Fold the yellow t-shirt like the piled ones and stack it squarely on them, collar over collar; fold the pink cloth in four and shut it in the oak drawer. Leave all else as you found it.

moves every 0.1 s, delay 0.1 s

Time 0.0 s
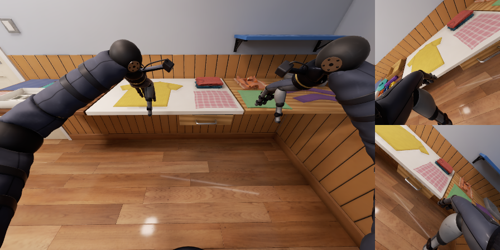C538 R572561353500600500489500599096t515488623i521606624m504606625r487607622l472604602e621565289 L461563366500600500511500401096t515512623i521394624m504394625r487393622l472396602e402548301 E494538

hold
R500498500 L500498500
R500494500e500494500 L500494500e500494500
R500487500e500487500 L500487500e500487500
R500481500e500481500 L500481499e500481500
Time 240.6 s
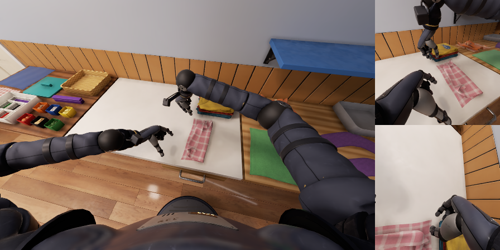C553 R499620362538592491442531576014t515526625i515567626m507543574r490541566l479539559e568576317 L475625320555582488468508406055t515504625i515411625m507457575r490459566l479461559e369570271 E500553

R513500493503508508500 L501500502500499500500i500511500
R513501492503508509500 L502501502i500512500
R513501492504508509500 L503501503t500496498i500512500
R514501492504509510500e526507488 L503500504t500490500i500511500
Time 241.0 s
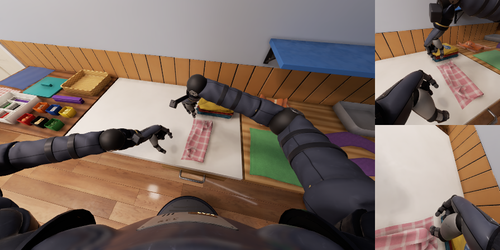C553 R504621359524597492448520583014t515526625i515567626m507543574r490541566l479539559e579581313 L476625321555582489469508405040t515496624i515425625m507457575r490459566l479461559e369571272 E500553

R514501491504510510500 L503500504500499500500t500488500i500505500
R514502490504511511500 L504500504t500488500i500504500
R513503489504511512500 L505501505t500490500
R513503489504511512500 L505501506t500489500
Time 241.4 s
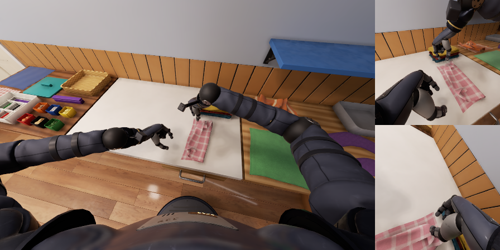C553 R509622355507600495460507591014t515526625i515567626m507543574r490541566l479539559e590585306 L478625323556582489470508405023t515482624i515432626m507457575r490459566l479461559e371572274 E500553

R513504489505512512500 L506501506499499500500t500498500i500505499m500500499
R512504489505512512500 L507501506t501492498i502511497m500500498r500500498l500500498
R510505488502512511500 L508502508500499501500t500499500i500501500m500499500r501500500l501500500
R509505487500512511500 L510502509500499501500t501491499i501505499m500500499r500500499l500500499
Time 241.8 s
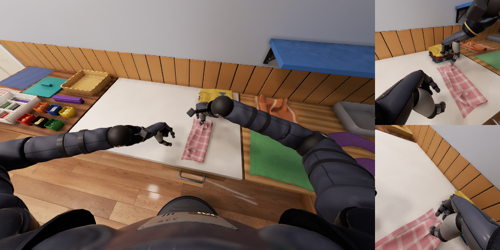C553 R513623351489599502477496597014t515526625i515567626m507543574r490541566l479539559e599591297 L480626326555583489471507405011t515474624i516439624m507457573r490460565l479461558e373574278 E500553

R508507486499512510500 L513504511t500500501i499494502m500500501r500500501l500500501
R508508485499511510500 L517505512500499501500l500500501
R508509485499511510500 L520506513500499501500
R508510485499512510500 L520507513499499501500
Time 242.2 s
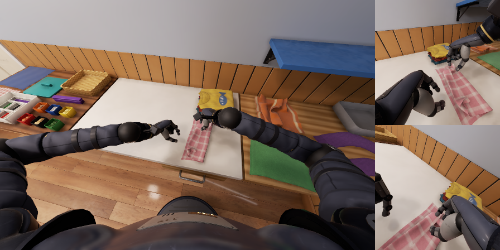C553 R516626344474597504494495600014t515526625i515567626m507543574r490541566l479539559e605596288 L487628331554583489472506404013t515473624i515434626m507457574r490460566l479461559e379578285 E500553

R506511486498512510500 L519508513499499501500
R504511488498511510500 L518508512500499501500e518507517
R503510491499511510500 L515508510500499501500
R503510493499510509500e504507485 L512507509500499501500
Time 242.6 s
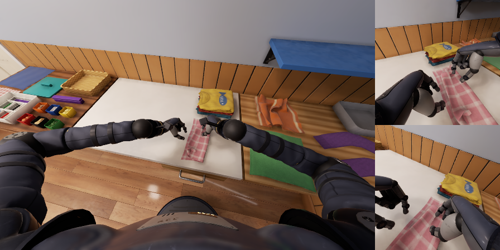C553 R518631339461592507512498599014t515526625i515567626m507543574r490541566l479539559e608601280 L495631336553584489473505404014t515474624i515433626m507457574r490460566l479461560e387581292 E500553

R502509496498507506500 L509507508499499501500
R500508498498504504500 L508507506
R499508498498502502500 L506507505499500501500
R500507498498501502500 L505507505499500502500
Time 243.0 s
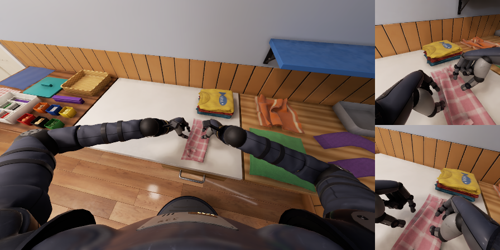C553 R518634338455589508520502598014t515526625i515567626m507543574r490541566l479539559e608602276 L498635339552584488473503404014t515474624i515433626m507457574r490460566l479461560e391583295 E500553

R500507499498501502500 L505507504
R501507499499502502500 L504507503499500501500
R500506499499502501500 L503507502
R500505500499501501500 L502506502
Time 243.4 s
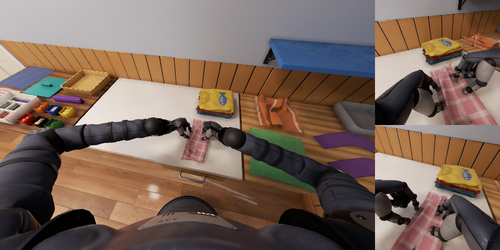C553 R518637338453588507522504597014t515526625i515567626m507543574r490541566l479539559e608604275 L500637341551585487473501404014t515474624i515433626m507457574r490460566l479461560e393584297 E500553

R500505500499501501500 L501506502499500501500
R500504500499501501500 L501505501
hold
L500501500
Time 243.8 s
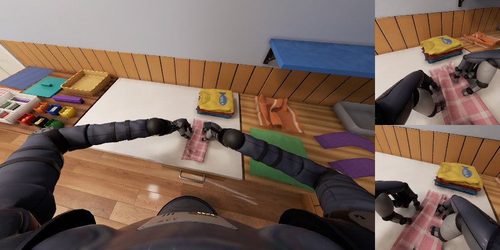C553 R518639338452587506523506597014t515526625i515567626m507543574r490541566l479539559e608604274 L500640341550585486473500404014t515474624i515433626m507457574r490460566l479461560e394585297 E500553

hold
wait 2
L500502500
L500505500
L500505500
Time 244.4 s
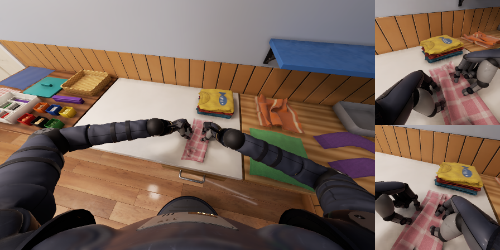C553 R518639338452588506523506597014t515526625i515567626m507543574r490541566l479539559e608604274 L500641341550585486473500404014t515474624i515433626m507457574r490460566l479461560e395585297 E500553

L500503499
L500503499
hold
R500501500 Lt499500500
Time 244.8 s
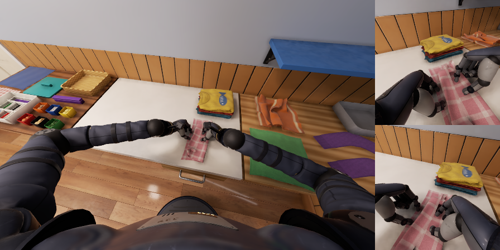C553 R518639338452588506523506597014t515526625i515567626m507543574r490541566l479539559e608604275 L500641342550585486473500404013t516473624i515433626m507457574r490460566l479461560e395586297 E500553

Li499499499
L500504500
hold
hold
Lt498501500
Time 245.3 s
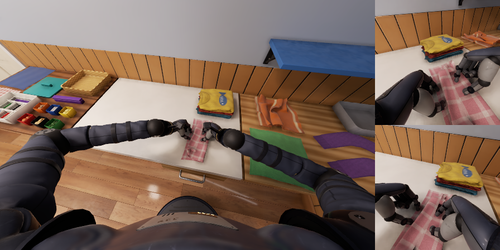C553 R518639338452588506523506597014t515526625i515567626m507543574r490541566l479539559e608604275 L500641342550585486473500404014t516474624i515433625m507457574r490460566l479461560e395586297 E500553

Lt497501500
L501503499i500499501
Lt498499500
R500502500 Lt499494499i501504499m500500499r500500499l500500499
R500503500 Lt500489498i501509498m500500497r500500497l501500497
Lt500492498i501507498
Lt498504501i499496501m499500501r500500501l500500501
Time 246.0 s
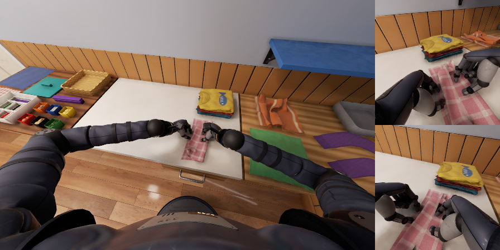C553 R518640338452588506523506597014t515526625i515567626m507543574r490541566l479539559e608604274 L500642341550585486473500404003t517466623i516440624m507457572r490460563l479461557e395586297 E500553

L500502501t498509502l500500502
Lt497511502i499492502
L499504499t497510501i499494501r500500501l500500501
Lt497509501i499495501
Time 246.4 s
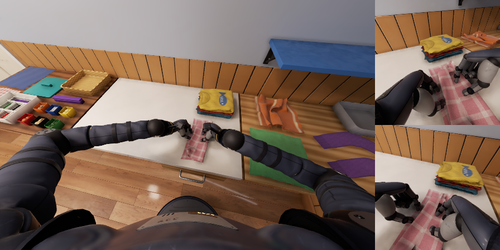C553 R518640338452588506523506597014t515526625i515567626m507543574r490541566l479539559e608604274 L501641342550585486473500404012t516472624i516434625m506457574r490460566l479461559e395586297 E500553

L500504499
R500501501 Lt496506501i499496501
Li499496501
hold
hold
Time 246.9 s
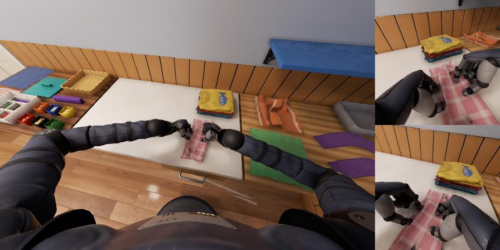C553 R518640338452588506523506597014t515526625i515567626m507543574r490541566l479539559e608605274 L501641342551585486473500404016t516475625i515432626m506457574r490460566l478461559e395586297 E500553

R500502500499500500500 L499504499t496504500
R500503500 Li499497500
R501502500 Lt496504500
R503501499 Lt496503500
R505500499
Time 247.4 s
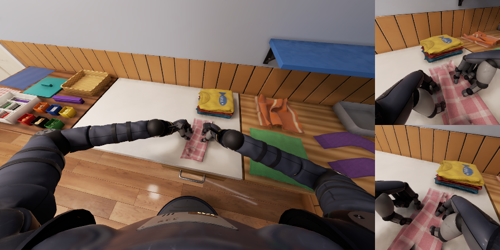C553 R518641338452588505523507597014t515526625i515567626m507543574r490541566l479539559e608604274 L501641341551585486473500404017t516476624i515432626m506457574r490460566l478461559e395586297 E500553

R505500499 Lt498498499i500504499
R505500499 Lt500492499i501509498m500500498r500500498l501500498
R506500499 Lt501487497i502514496m500500497r500500497
R506500499 Lt500482495i502516495m500500497l501500497
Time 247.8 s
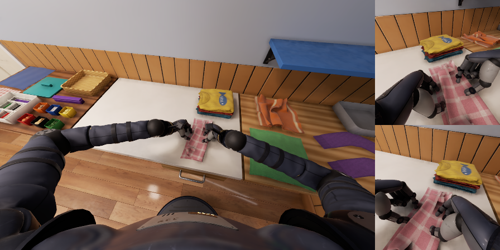C553 R521641337452588505523506597014t515526625i515567626m507543574r490541566l479539559e610603272 L500641341550585486473500404011t517473624i516437624m506457573r490460565l479461559e395586297 E500553

R507500499 Lt498504501i499493502m500500502r500500502l500500502
R507500499 Lt497511503m500500502r500500502l500500502
R506500498 L500502500t497516504m500500502r500500502
R505500498 Lt497513502i499491501m500500501
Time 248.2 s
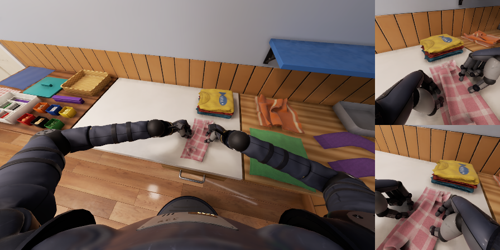C553 R523641337452588505523506597014t515526625i515567626m507543574r490541566l479539559e612602271 L500641341550585486473500404007t517469623i516438625m506457573r490460566l479461559e395586297 E500553

R505500499 Lt497511502i499493501
R505501500
R504501500 Lt496508501i499495501
Lt495507501
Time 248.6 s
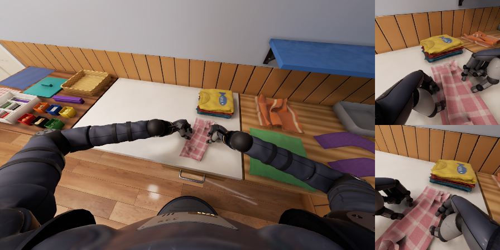C553 R525641336452588505523507597014t515526625i515567626m507543574r490541566l479539559e614601269 L500641342551585486473500404015t517475625i515432625m506457574r490460566l479461559e395586297 E500553

hold
Li499497500
Lt495506500i499499500
Rt500502499i500497499 Lt496500500i499503500
R500498501501498499500t501508498i501492498r500500499 L500504498t499490498i501509499m500500499r500500499
R501497501502495498500t501513497i502487497m500500497r500500497l500500497 L499502498t500481495i503517495m500500497r500500497l500500498
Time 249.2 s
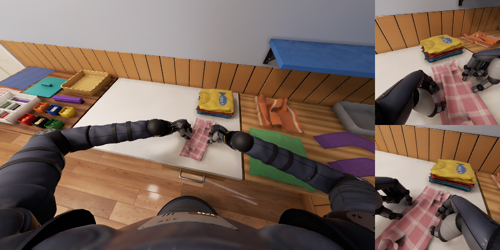C553 R526641336452588505523506597012t515527624i515566625m507543574r490541566l479539559e614600270 L501641342551585486473500404017t516475625i515431626m506457574r490460566l479461559e395586297 E500553

R501496501502493498500t502517495i503484495 L499500498500500502500t501474492i504523492m500500497l501500497
R501495501503493498500t501514495i502487495m500500497r500500497l501500497 L500496499500500502500t498504501i499496501m500500502r500500501l500500501
R500495501503493498500t499491503i498510503m500500502r500500502l500500502 L501493499m500500502l500500502
R500496501502495498500r500500502l500500502 Lm500500502
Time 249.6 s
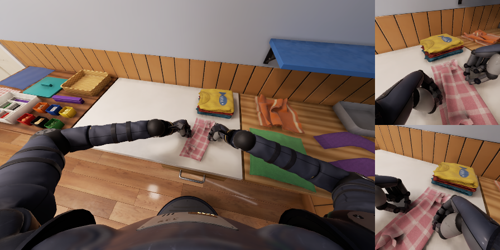C553 R526639336454589504513502599000t516541621i517552622m507543571r490541562l479539556e616598270 L500640341549586486473499404000t516463622i517442623m506457573r490460564l479461558e395585297 E500553

R500498501501498499500t499489503
Rm500500502r500500502l500500502
R500500500t500499500 L500500500t500501500
R500499501501498499500t500497500i500503500 L500498499t500501500i499498500
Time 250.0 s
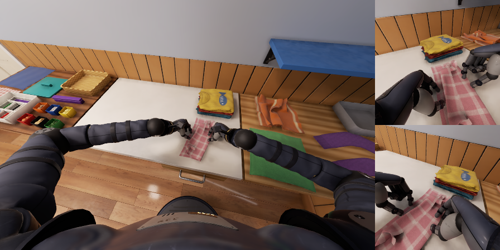C553 R526638336456589504510500599009t515530624i515564626m507543574r490541566l478539559e616597270 L500640341549586486473499404010t515471624i515435625m506457574r490460566l479461559e395585297 E500553

R501497501502496498500t500498500 L500497499500500501500t500501500
R501496502502495498500t500498500i500502500 L500495499500500502500i500499500
R500496503502493497500 L501494498501500502500
R500495504503492496500 L501494497501500502500
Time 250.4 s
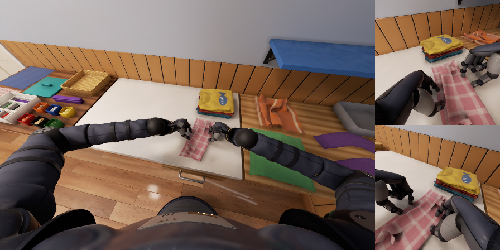C553 R527637337458591504504498600012t515528624i515566626m507543575r490541566l478539560e617595271 L500638340547587486473499404012t515472624i515434625m506457574r490460566l479461559e395584298 E500553

R501495504504492496500 L500494497500500502500
R501495505504491496500 L500494497500500502500
R501495506504490496500 L501494496501500503500
R500495507503488496500 L501495496501500504500
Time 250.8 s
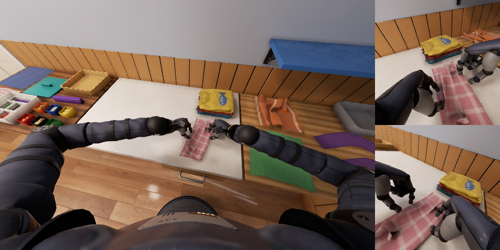C553 R527635339463593504491492599012t515527624i515566626m507543575r490541566l478539560e618592273 L500636339545589487474499404012t515472624i515434625m506457574r490460566l479461559e395583299 E500553

R500496508503487495500 L501495495501500504500
R500496510503486495500 L501496494501500505500
R500496510502485495500 L501497493501499506500
R501496512502484494500 L503498492500499507500
